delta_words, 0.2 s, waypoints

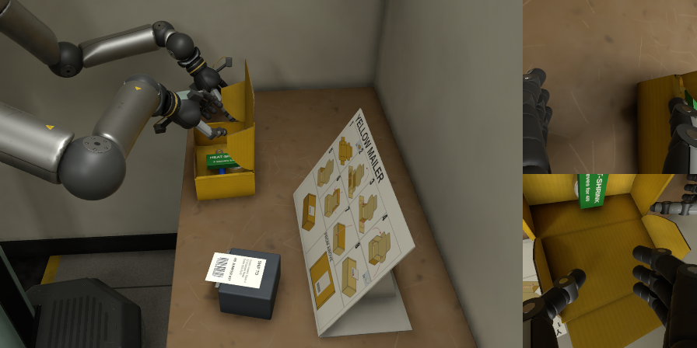R -127 747 1060, 60 63 49, -37 -32 87, 51, tips 0 -36 145, 23 33 147, 0 33 147, -23 33 147. L -109 877 1298, 58 79 -22, 6 -31 -95, 126, tips 0 75 145, 23 -74 147, 0 -74 147, -23 -74 147. Base. Camera 942, -1 66 75, 100 2 0

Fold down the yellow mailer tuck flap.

R right 13 up 33 away 15 tipaway 13 cw 16 tipleft 15 close 1t500501500i500500500m500500500r500501500 L left 2 down 14 tipaway 3 tipleft 1 close 9t500478506i500501500m500500500r500500500 B501500500
